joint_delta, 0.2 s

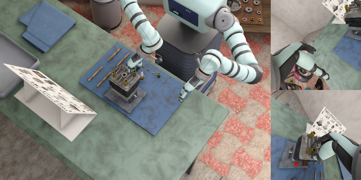R joints 132 26 -96 73 -124 107 -113, 576 33 242, -1 1 -100, 87 -50 -2, 7, tips 8 25 104, 19 51 105, 5 38 58. L joints 71 73 -15 103 118 -121 70, 539 307 286, 0 0 -100, -98 18 0, 81, tips 13 7 104, 17 -86 105, 3 -86 105. Torso joints 179. Base. Camera 1276 623 1719, -37 -31 -87, -62 79 -2

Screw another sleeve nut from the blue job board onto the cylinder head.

R500500500499500500500493t495506500i504494499m500500500 L500500500500500500500499t500500500i500500500m500500500 B500500500
